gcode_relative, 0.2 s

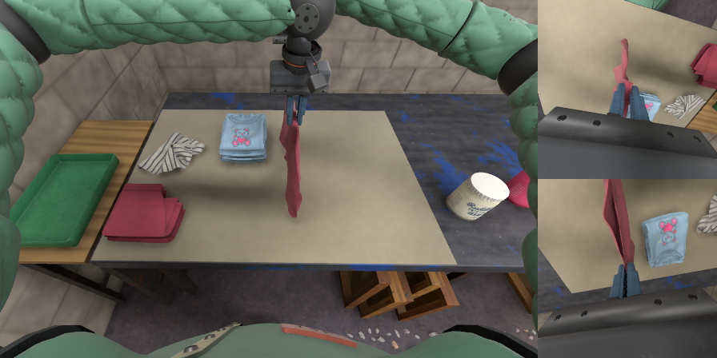R 801 -67 1187, 0 0 -100, 1 100 0, 3. L 574 -58 1186, 0 0 -100, 1 100 0, 11. Base. Head 0 52. Camera 142 -1 1521, 61 0 -79, 0 -100 0

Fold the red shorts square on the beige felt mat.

T1 G91 G1 X-0.6 Y-7.3 Z-9.9 A1.0 B0.0 C0.0 S0.0
T2 G91 G1 X-0.7 Y-7.2 Z-9.7 A0.9 B0.0 C0.0 S5.5
